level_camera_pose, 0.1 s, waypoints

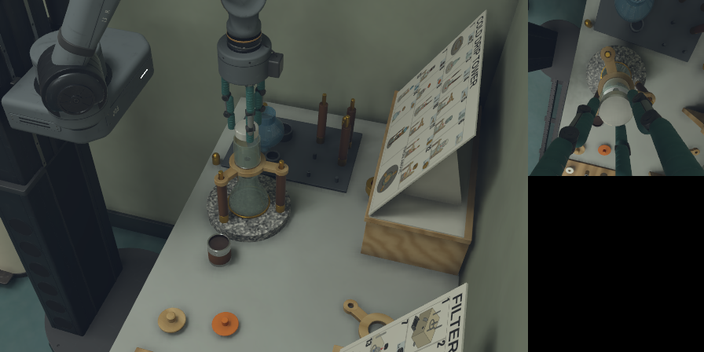R -35 831 957, 0 100 0, 72 0 69, 48. Camera 1852, 0 72 70, 100 0 0
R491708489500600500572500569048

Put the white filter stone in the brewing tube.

R491709489500600500573500568043
